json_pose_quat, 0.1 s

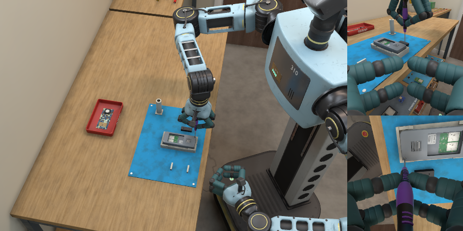R 385 -45 76, -1 -2 -100, 83 -55 1, 3, tips 18 -10 107, 19 9 107, -19 5 109, -19 -4 109. L 375 142 76, 11 -99 -12, -99 -11 0, 3, tips 19 10 109, 19 -10 109, -19 -10 109, -19 10 109. Base. Camera 707 680 1135, -19 -59 -79, -95 31 0
{"right": {"position": [0.385, -0.045, 0.076], "rotation": [0.008, 0.881, 0.473, -0.009], "gripper": 0.003, "thumb": [0.018, -0.010, 0.107], "index": [0.019, 0.009, 0.107], "middle": [-0.019, 0.005, 0.109], "ring": [-0.019, -0.004, 0.109]}, "left": {"position": [0.375, 0.142, 0.076], "rotation": [0.442, 0.557, -0.497, 0.497], "gripper": 0.003, "thumb": [0.019, 0.010, 0.109], "index": [0.019, -0.010, 0.109], "middle": [-0.019, -0.010, 0.109], "ring": [-0.019, 0.010, 0.109]}, "base": [0.000, 0.000, 0.000]}

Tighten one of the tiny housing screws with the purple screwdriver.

{"right": {"position": [0.382, -0.043, 0.075], "rotation": [0.010, 0.921, 0.390, -0.014], "gripper": 0.000, "thumb": [0.018, 0.000, 0.100], "index": [0.028, -0.006, 0.094], "middle": [-0.019, -0.013, 0.092], "ring": [-0.019, 0.014, 0.092]}}
